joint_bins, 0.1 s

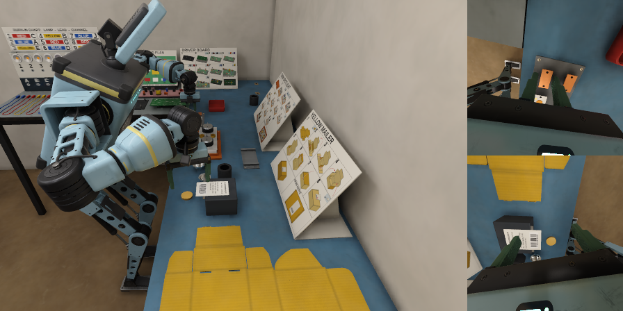R joints 118 79 -78 121 -83 102 -63, 398 -394 167, -1 -1 -100, -96 -27 1, 102. L joints 119 93 -106 127 -99 79 -55, 341 438 28, 1 1 -100, 100 -1 1, 28. Torso joints 404. Base. Camera 485 -1066 700, 6 83 -55, 100 -7 1

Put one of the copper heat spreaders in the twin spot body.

128 128 128 128 128 128 128 236 128 128 128 128 128 128 128 0 128 128 128 128
